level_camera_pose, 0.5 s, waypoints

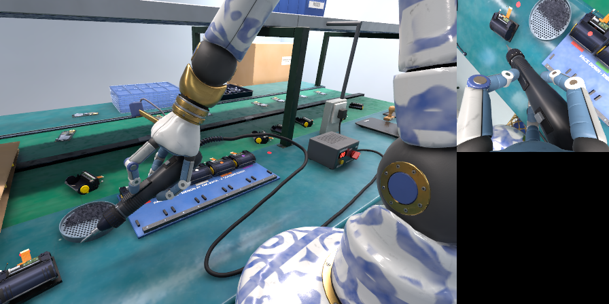R -136 265 381, -46 87 -17, 60 45 66, 36, tips 0 -33 145, 19 12 146, -20 11 146. Base. Camera 399, 1 44 90, 100 -3 0
R466566345454587483560545566036t500500500i500500500m500500500 B500500500

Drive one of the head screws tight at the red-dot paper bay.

R464555348476597502554512583022t500520493i470482478m532485479
